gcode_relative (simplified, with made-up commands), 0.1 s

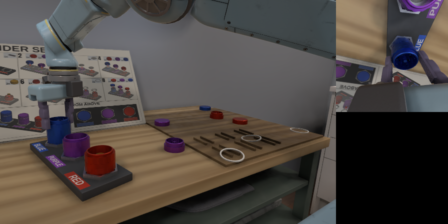R 645 367 70, 0 0 -100, -52 85 0, 51. Base. Camera 73 430 206, 83 -51 -21, -52 -85 2

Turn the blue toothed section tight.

G91 G1 X0.8 Y-0.8 Z0.0 A0.0 B0.1 C-0.1 S60.8
